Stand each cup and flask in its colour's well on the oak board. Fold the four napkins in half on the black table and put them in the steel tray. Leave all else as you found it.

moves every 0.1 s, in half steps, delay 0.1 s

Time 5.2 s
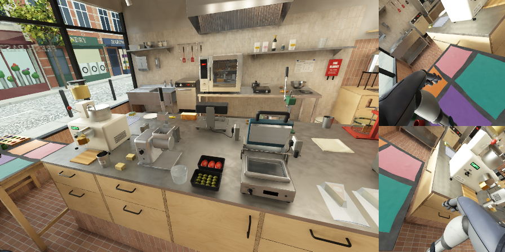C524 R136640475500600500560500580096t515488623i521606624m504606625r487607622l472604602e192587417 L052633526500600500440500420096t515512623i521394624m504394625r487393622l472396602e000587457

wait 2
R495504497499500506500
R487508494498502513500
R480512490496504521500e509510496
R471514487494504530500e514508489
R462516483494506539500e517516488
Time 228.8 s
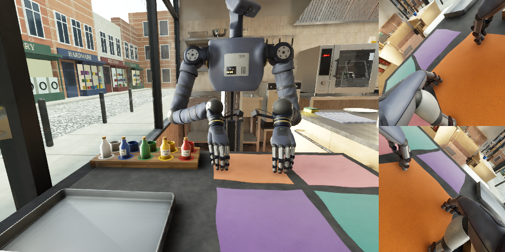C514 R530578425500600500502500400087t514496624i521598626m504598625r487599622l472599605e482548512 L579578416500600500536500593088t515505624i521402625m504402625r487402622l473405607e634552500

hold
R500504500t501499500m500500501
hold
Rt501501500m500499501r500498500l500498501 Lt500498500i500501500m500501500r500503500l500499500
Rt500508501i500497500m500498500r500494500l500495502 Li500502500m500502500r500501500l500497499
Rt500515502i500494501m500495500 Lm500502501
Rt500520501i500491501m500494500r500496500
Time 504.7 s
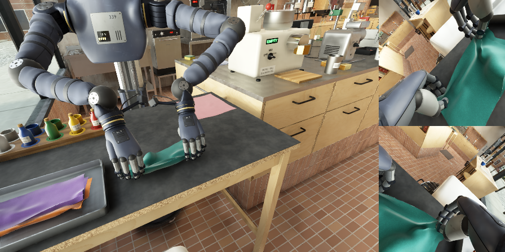C531 R458593349501600498557498418000t516541623i521555625m504555625r487550622l473552609e369532401 L493601377500600501477499597009t516461622i521437625m504437625r487440622l473438610e540514449

Lt500498499m500502499l500502500
Lt500498499m500502499r500502500
hold
Lm500501500l500501500
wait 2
Li500503499
hold
L499502503
L499500503
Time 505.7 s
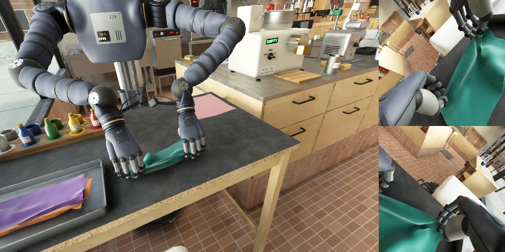C531 R458593349501600498557498418000t516541623i521555625m504555625r487550622l473552609e369532401 L493601377500600501477499597004t516459621i521440624m504440624r487442622l473441610e540514449

hold
L501498502
hold
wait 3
L499494498
L501488497
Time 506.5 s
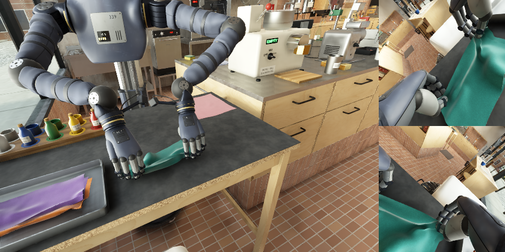C531 R458593349501600498557498418000t516541623i521555625m504555625r487550622l473552609e369532401 L493601377500600501477499597003t516459621i521441624m504440624r487442622l473441610e541514450

L503484497
L503484497
L503484497
L502484495
L502482495
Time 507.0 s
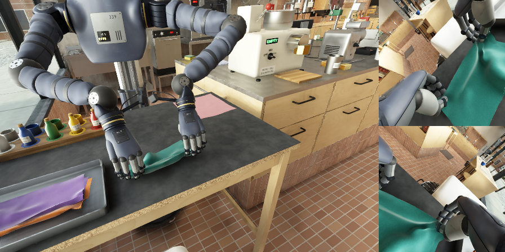C531 R458593349501600498557498418000t516541623i521555625m504555625r487550622l473552609e369532401 L494596376500600501477499597003t516459621i521442623m504440624r487442622l473441610e541512450

L503484497
L503486497
L501488497
hold
hold
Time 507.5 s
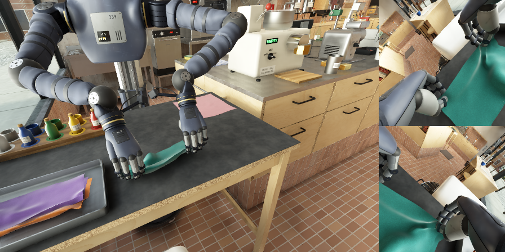C531 R458593349501600498557498418000t516541623i521555625m504555625r487550622l473552609e369532401 L495593375500600501477499597003t516459621i521442623m504440624r487442622l473441610e542510451

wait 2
R498494505 L501494502
R494488508 L499488503
R491484512 L498480505
R489480517 L498476507
R488476521 L499472509
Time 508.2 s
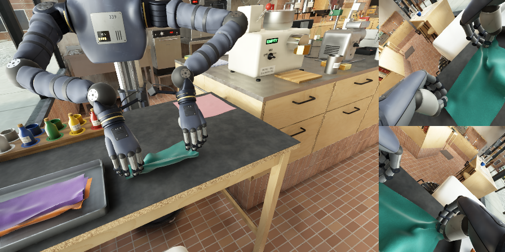C531 R456590352501600498557498418000t516541623i521555625m504555625r487550622l473552609e366532400 L495589376500600501477499597003t516459621i521442623m504440624r487442622l473441610e543508452

R489474523 L497468510t499506503i500497502m500501501r500504500l500504500e506482506
R488472521 L495466510498500501500t499504503i500499502m500503501r500506500l500506500e506478506
R488470521 L495466510t499502502i500501501m500503501r500506500e508482510
R486468522 L494464513t500497501i500504500m500504500
R486468522 L490462514t500496500i500505500m500505500
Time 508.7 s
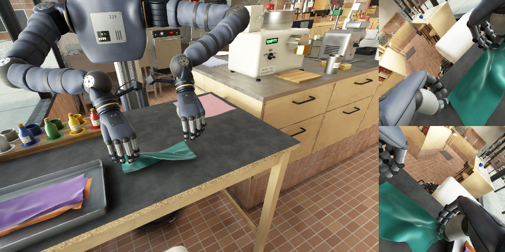C531 R453582358501600498557498418000t516541623i521555625m504555625r487550622l473552609e359530399 L494580379499600500477500597005t515462624i521441625m504443625r487448622l472446610e545504455

R490476514 L491472512t500495500i500505500m500505500
Li500505500m500504500
Lt500499500i500503500m500501500
Lt500495498i500503499m500501499
R500500500 L500500500t501490497i499505498m500503499
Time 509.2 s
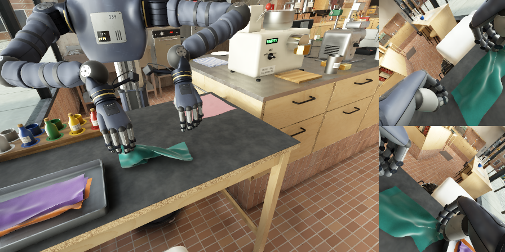C531 R452578360501600498557498418000t516541623i521555625m504555625r487550622l473552609e358529399 L492576381499600500477500597000t515458625i521447626m504448625r487449622l473447610e546503455

Lt501490497
L498500501t501495499i500503499m500501500
L498504494t501499499i500501499m500499500r500498500l500499500
L496512489503500501500t500504500i500499500m500496500r500495500l500496500
L494518483505500502500t500509500i500495500m500492500r500492500l500492500
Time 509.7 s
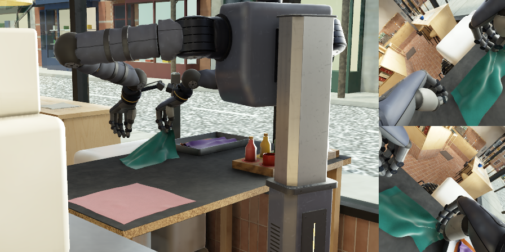C509 R478583718498600501419498558000t516541623i521555625m504555625r487550622l473552609e580534713 L447581686501600500554499416000t515457624i521446625m504448625r487448622l473446610e422508598

L500522522494500496500t500506500i500497500m500495500r500495500l500495500
L500526526494498494500t500509500i500492500m500492500r500492500l500492500
L500530528494498494500t500505500i500496500m500496500r500496500l500496500
L498530528494500494500t500509500i500491500m500491500r500491500l500492500
L498528528494500494500t500504500i500496500m500496500r500496500l500496500
